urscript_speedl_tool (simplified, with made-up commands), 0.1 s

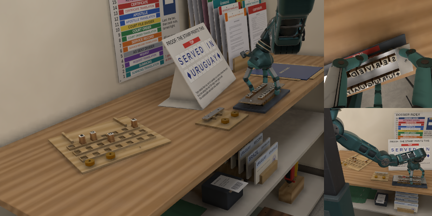R 357 478 1487, 7 99 11, 99 -8 7, 99, tips 0 -37 153, 56 32 152, -63 37 151. Base. Camera 519, -3 34 94, 100 8 0

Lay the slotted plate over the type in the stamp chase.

speedl(in_tool([-0.003, 0.001, 0.015, 0.00, 0.00, 0.00]), a=5)
rq_move(110)
set_thumb([0.000, 0.000, 0.000])
set_index([0.000, 0.000, 0.000])
set_middle([0.000, 0.000, 0.000])
set_base([0.000, 0.000, 0.00])
